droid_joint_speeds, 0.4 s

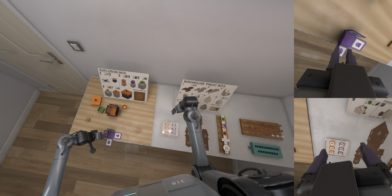R joints -12 -1 7 111 2 -99 -10, 358 -293 202, 0 0 -100, 0 -100 0, 94. L joints -11 34 -4 91 -69 -43 75, 306 327 105, 3 -21 -98, -3 -98 21, 22. Torso joints 762. Base. Camera 215 -11 989, 35 -7 -93, -20 -98 0

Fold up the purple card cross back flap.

[0.00, 0.00, 0.00, 0.00, 0.00, 0.00, 0.00, 0.00, -0.75, -0.39, 0.54, 0.38, 0.68, 0.13, 0.47, 0.77, 0.000, 0.000, 0.000, 0.000]
